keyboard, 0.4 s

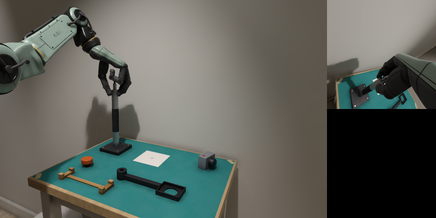R -179 116 796, 0 100 1, 97 0 25, 15, tips 19 40 148, 31 74 150, 8 73 149, -14 52 68. Camera 347, 1 22 98, 100 -3 0

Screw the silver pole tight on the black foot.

> e9 z2 thumb -2 -15 4 index 1 8 2 middle 0 6 2
